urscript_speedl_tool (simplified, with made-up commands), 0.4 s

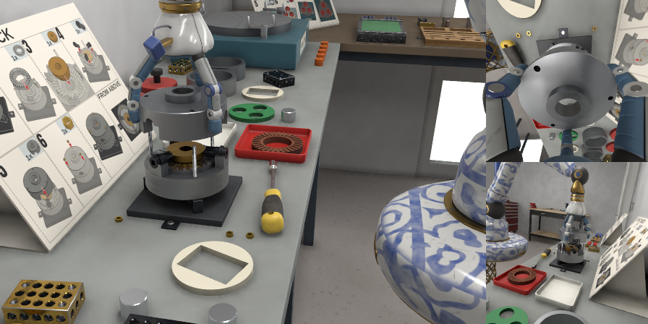R -88 276 770, -1 100 0, -68 -1 73, 125, tips 0 -70 147, 61 35 147, -61 35 147. Base. Camera 426, 0 42 91, 100 0 0

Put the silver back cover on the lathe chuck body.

speedl(in_tool([0.000, -0.003, 0.022, -0.01, 0.01, 0.00]), a=5)
rq_move(57)
set_thumb([0.000, 0.000, 0.000])
set_index([0.000, 0.000, 0.000])
set_middle([0.000, 0.000, 0.000])
set_base([0.000, 0.000, 0.000])
